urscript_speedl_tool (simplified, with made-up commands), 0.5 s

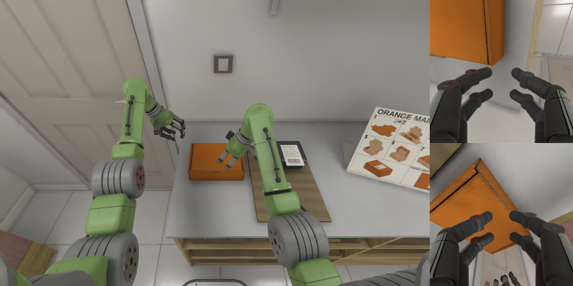R 50 577 428, -30 95 11, -54 -7 -84, 23, tips 18 -20 146, 18 19 146, -18 20 146, -18 -20 147. L -164 569 561, 38 92 13, -93 38 3, 27, tips 19 21 147, 18 -21 147, -18 -21 147, -18 21 146. Base. Head 0 48. Camera 1571, 0 75 67, 100 0 0

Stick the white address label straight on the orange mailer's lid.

right: speedl(in_tool([0.093, -0.052, -0.041, -0.15, -0.31, 0.60]), a=5)
right: rq_move(208)
right: set_thumb([0.000, 0.000, 0.000])
right: set_index([0.000, 0.000, 0.000])
right: set_middle([0.000, 0.000, 0.000])
right: set_ring([0.000, 0.000, 0.000])
left: speedl(in_tool([0.000, -0.001, 0.000, 0.00, 0.00, 0.00]), a=5)
left: rq_move(201)
left: set_thumb([0.000, 0.000, 0.000])
left: set_index([0.000, 0.000, 0.000])
left: set_middle([0.000, 0.000, 0.000])
left: set_ring([0.000, 0.000, 0.000])
set_base([0.000, 0.000, 0.000])
set_head([0.00, 0.00])
